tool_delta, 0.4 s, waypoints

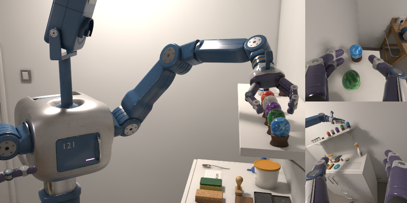R -280 358 677, 99 9 12, 9 31 -95, 126, tips 0 -75 146, 12 74 147, -12 74 147. L 307 209 840, -4 54 -84, -98 13 13, 56, tips 0 38 145, 12 -36 147, -12 -36 147. Camera 1582, 0 22 97, 100 1 0

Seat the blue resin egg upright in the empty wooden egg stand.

R500501500500500500500 L490500556499500500501t500500500i500500499m500500499
